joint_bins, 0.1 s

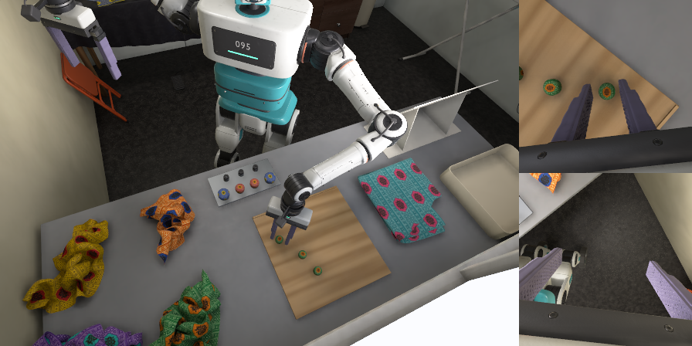R joints -12 131 32 96 -49 98 -155, 385 -356 424, 0 0 -100, 0 -100 0, 128. L joints 76 52 -93 94 -110 66 45, 539 286 51, 24 -1 -97, -3 -100 0, 40. Torso joints 382. Base. Camera 858 283 954, -50 -14 -85, -34 94 5

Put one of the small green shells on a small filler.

128 128 128 128 128 128 128 255 127 127 128 127 128 127 127 70 128 128 128 128
